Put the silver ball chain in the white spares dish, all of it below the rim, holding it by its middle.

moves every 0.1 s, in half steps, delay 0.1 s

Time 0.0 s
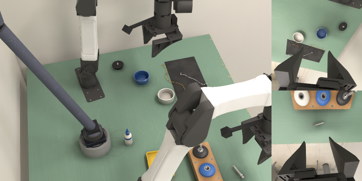C546 R562765438499600502467498594075 L491752541504600498467503594075

hold
L514502498500504498500
L534506495501510494493
L558514494501520492500
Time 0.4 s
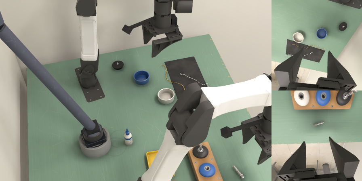C546 R562765438499600502467498594075 L491752541504600498467503594075

L581526489501530492490
L603538486501542492500
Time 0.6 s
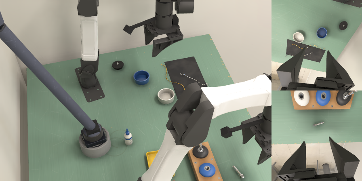C546 R562765438499600502467498594075 L493753541504600498469503595061

L619548483503550492493
L627554484503556492500
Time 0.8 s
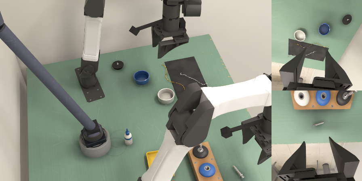C546 R562765438499600502467498594075 L499756540504600498477503597054

L629558484503560492493
L625558487503562492500
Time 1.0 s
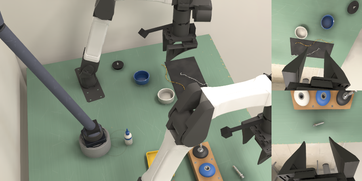C546 R562765438499600502467498594075 L508760539504600498489503599047

L617558488501564496492
L611558488502564500500
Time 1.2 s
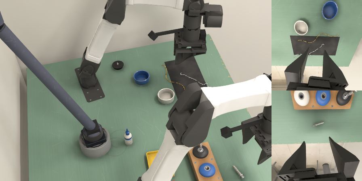C546 R562765438499600502467498594075 L516764538505600497501502600039

L603560488503566506495
L589562486503564510500
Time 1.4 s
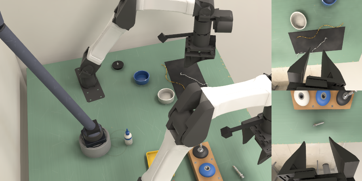C546 R562765438499600502467498594075 L526768537508600497515502599034

L571562486504560514500
L551554489504552514500
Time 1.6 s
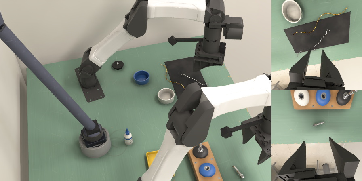C546 R562765438499600502467498594075 L535772536508600497528501596034

L533540493504540514500
L500526498505530520500
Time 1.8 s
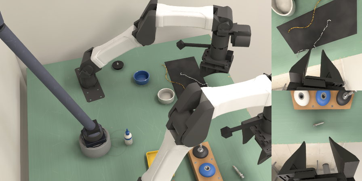C546 R562765438499600502467498594075 L543776535511599496538499592034

L468514502504520526497
L440510504505514534497
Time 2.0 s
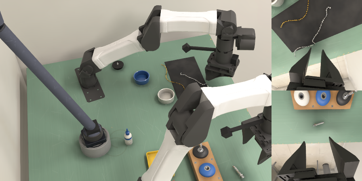C546 R562765438499600502467498594075 L550777534517598495543497590034

hold
hold
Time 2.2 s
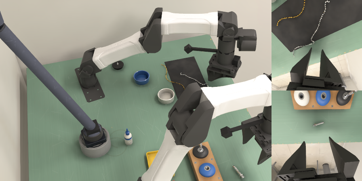C546 R562765438499600502467498594075 L552777534520598495545495589031

hold
hold
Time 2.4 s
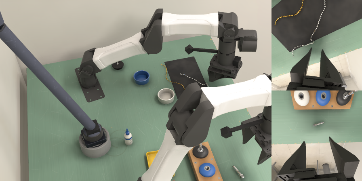C546 R562765438499600502467498594075 L553777534522597495546495589031

hold
hold
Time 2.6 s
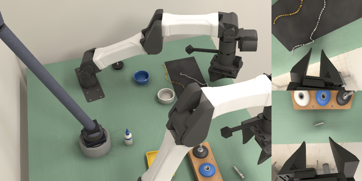C546 R562765438499600502467498594075 L553778534522598495546495589031

L404504505506504544500
L424498503504504532500
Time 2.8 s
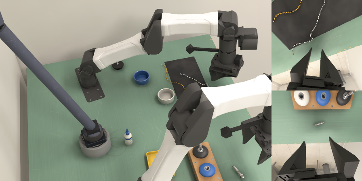C546 R562765438499600502467498594075 L553778534521598495546495589031

L447486499504504514500
L467476497502502500500
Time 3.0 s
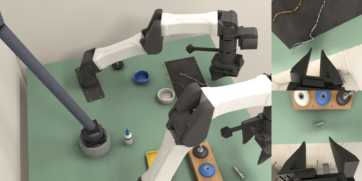C546 R562765438499600502467498594075 L551781534517599496546496589031

L479470493502502488500
L487474492501500482500
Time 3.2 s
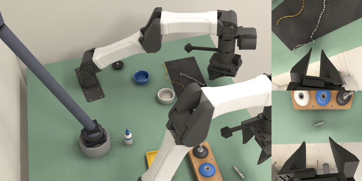C546 R562765438499600502467498594075 L546782535511599497546498589031

L491484491501500480500
L489490493502500484500
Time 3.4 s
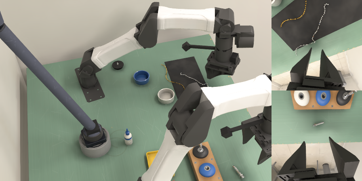C546 R562765438499600502467498594075 L544781535511599497547498588031

L493492495
L503486495502498486500
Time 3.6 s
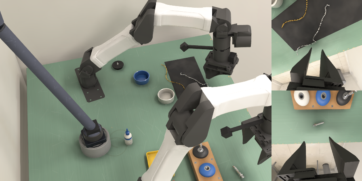C546 R562765438499600502467498594075 L541783534511599497547498588031

hold
L512478496
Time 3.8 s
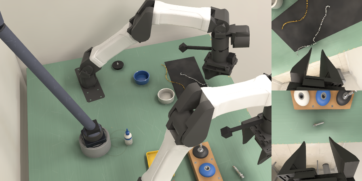C546 R562765438499600502467498594075 L541783534512599497547497588031

hold
hold
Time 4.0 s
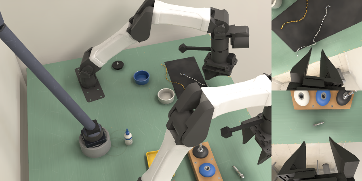C546 R562765438499600502467498594075 L541783534514599496547497588031

L499510496506498499500
L495538493507498505500
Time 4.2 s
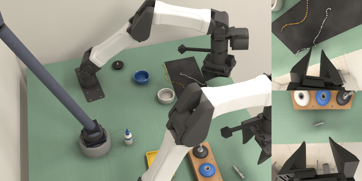C546 R562765438499600502467498594075 L541783534514599496547497588031

L491558493509498509500
L489572493510498511500
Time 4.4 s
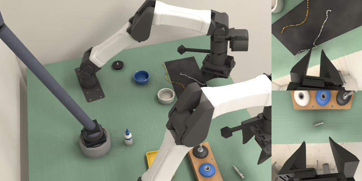C546 R562765438499600502467498594075 L541784534514599497546496588031

L491580495510498511500
L492582499
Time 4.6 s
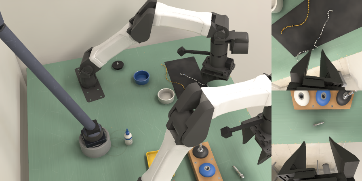C546 R562765438499600502467498594075 L541786533513599498547496588031

L494572501
L496558501
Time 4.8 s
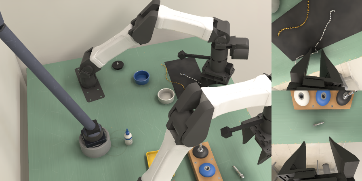C546 R562765438499600502467498594075 L540790533510599499547496588031

L496556501505498503469
hold
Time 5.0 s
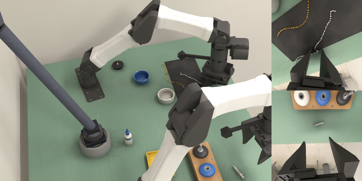C546 R562765438499600502467498594075 L540790533511599499547496588031

hold
hold
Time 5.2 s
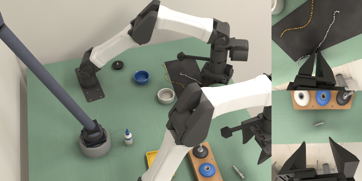C546 R562765438499600502467498594075 L540791531510599498547497588001

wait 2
L502516512506498499500
L497480510503498495500
L489460510
L481446509
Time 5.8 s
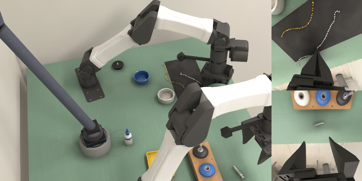C546 R562765438499600502467498594075 L539790532510599498547497588001

L477426505501498492500
L476404501500498488500
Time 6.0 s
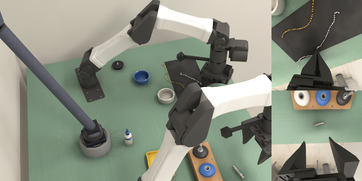C546 R562765438499600502467498594075 L539789532510600499547497588000

L471382496500498484500
L467370495497496480500
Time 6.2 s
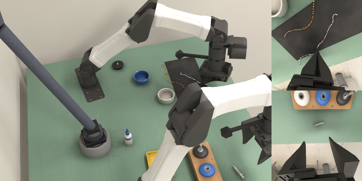C546 R562765438499600502467498594075 L538785531512599498547496588000

L465362493497496478500
L460360491497498478500
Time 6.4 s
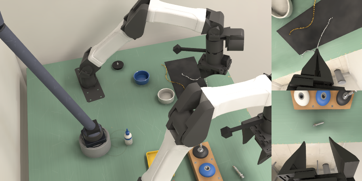C546 R562765438499600502467498594075 L538777531517598497546494588000

L446378487498498484500
L429400484
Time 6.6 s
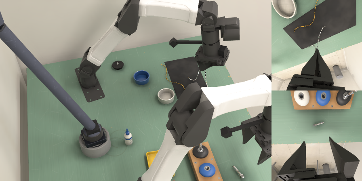C546 R562765438499600502467498594075 L536767531524597496545493589000

L412424480
L396446478501498506500
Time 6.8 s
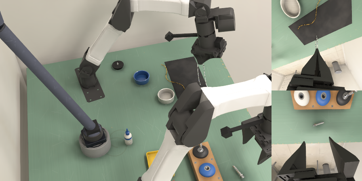C546 R562765438499600502467498594075 L534758529529596495545491589000

L386462476501498510500
L381472474504496512500
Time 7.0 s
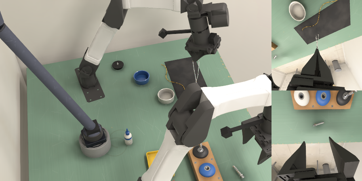C546 R562765438499600502467498594075 L528754527529595494546492589000

L383476474504496512500
L389480475504496512500
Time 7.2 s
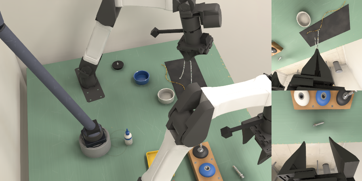C546 R562765438499600502467498594075 L521752525527596493547493588000

L402484481503494510500
L417488487503494510500
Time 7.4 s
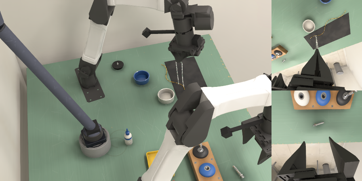C546 R562765438499600502467498594075 L513751522524597493547495588000

L434492493
L449494497
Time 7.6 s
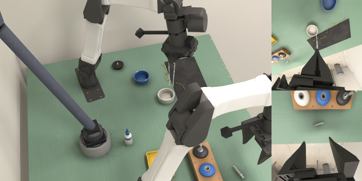C546 R562765438499600502467498594075 L508750520522597493547496588000

L464494501505496503500
hold
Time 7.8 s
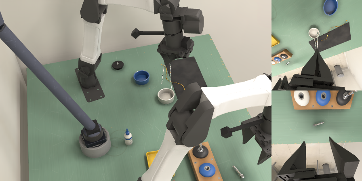C546 R562765438499600502467498594075 L504750519520598493547496588000

L481494507
hold
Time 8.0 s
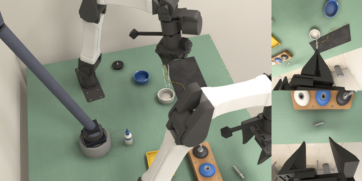C546 R562765438499600502467498594075 L503750518520598493547497588000

hold
hold
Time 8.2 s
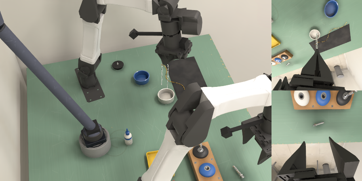C546 R562765438499600502467498594075 L503750518520598493546497589000

hold
hold
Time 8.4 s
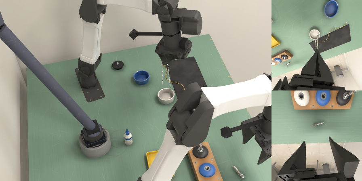C546 R562765438499600502467498594075 L503750518520598493546497589000

hold
hold
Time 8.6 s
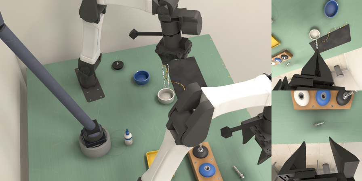C546 R562765438499600502467498594075 L503750518520598493546497589000

hold
hold
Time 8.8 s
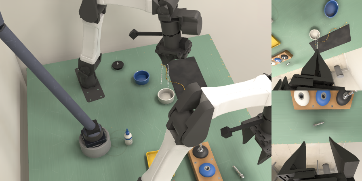C546 R562765438499600502467498594075 L503750518520598493546497589000

hold
hold
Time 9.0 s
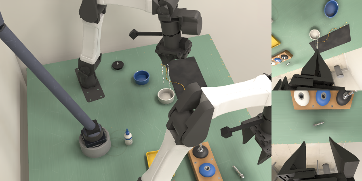C546 R562765438499600502467498594075 L503750518520598493546497589000

hold
hold
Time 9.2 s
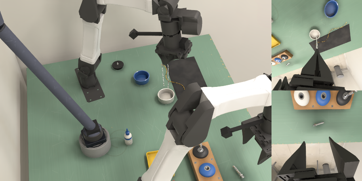C546 R562765438499600502467498594075 L503750518520598493546497589000

hold
hold
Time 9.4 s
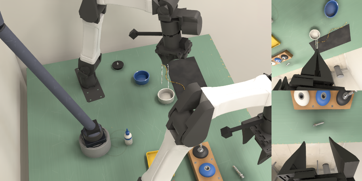C546 R562765438499600502467498594075 L503750518520598493546497589000

hold
hold
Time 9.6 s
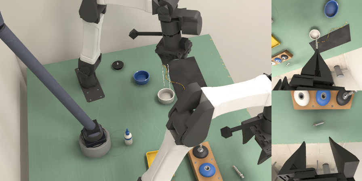C546 R562765438499600502467498594075 L503750518520598493546497589000

hold
hold
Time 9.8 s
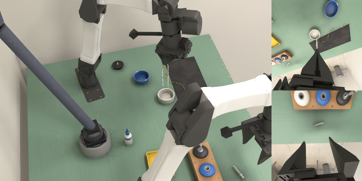C546 R562765438499600502467498594075 L503750518520598493546497589000

hold
hold
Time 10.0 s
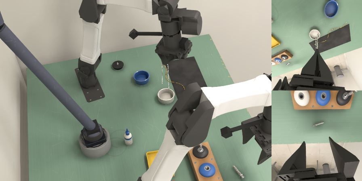C546 R562765438499600502467498594075 L503750518520598493546497589000

hold
hold
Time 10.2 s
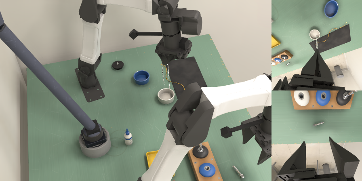C546 R562765438499600502467498594075 L503750518520598493546497589000

hold
hold
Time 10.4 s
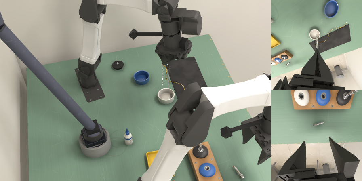C546 R562765438499600502467498594075 L503750518520598493546497589000

hold
hold
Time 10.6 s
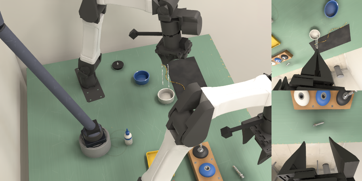C546 R562765438499600502467498594075 L503750518520598493546497589000

hold
hold
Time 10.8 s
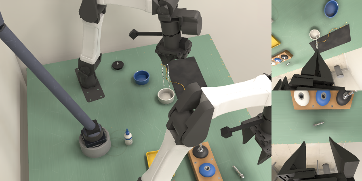C546 R562765438499600502467498594075 L503750518520598493546497589000

hold
L484498504502498502500
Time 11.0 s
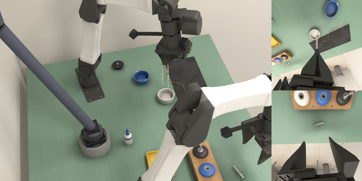C546 R562765438499600502467498594075 L503750518520598493546497589000

L486502498500498502500
L493508491497498505500
